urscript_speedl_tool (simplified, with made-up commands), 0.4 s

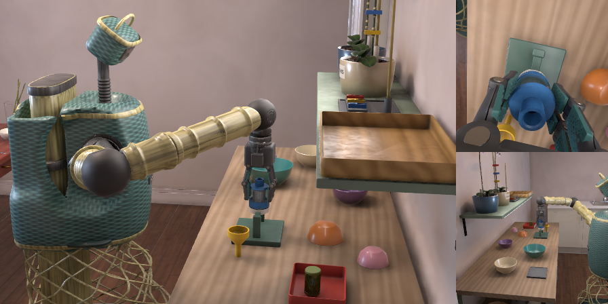R 92 628 1687, 0 100 0, 97 0 -24, 53. Camera 758, 0 29 96, 100 0 0

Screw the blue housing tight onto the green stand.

speedl(in_tool([0.000, 0.000, 0.000, 0.02, 0.00, 0.00]), a=5)
rq_move(100)
